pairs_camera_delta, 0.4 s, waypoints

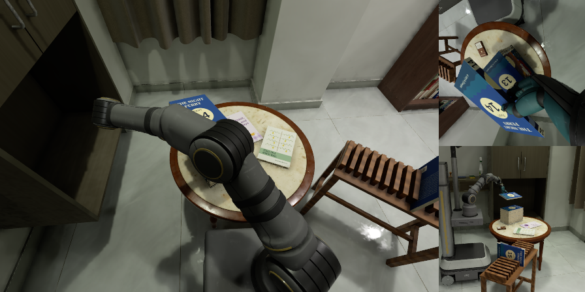R -105 -75 640, 83 -39 39, -6 63 78, 6, tips 13 29 105, 21 47 105, 6 48 105. Base. Camera 1230, 0 -60 -80

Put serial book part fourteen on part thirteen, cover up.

position x=+1 y=+48 z=+62 rotation rx=+0.5 ry=+0.0 rz=+0.0 grip=-6 thumb thumb_x=+4 thumb_y=+24 thumb_z=-10 index index_x=-3 index_y=-11 index_z=-5 middle middle_x=-1 middle_y=-7 middle_z=-3 | base forward=+0 left=+0 turn_left=+0.0
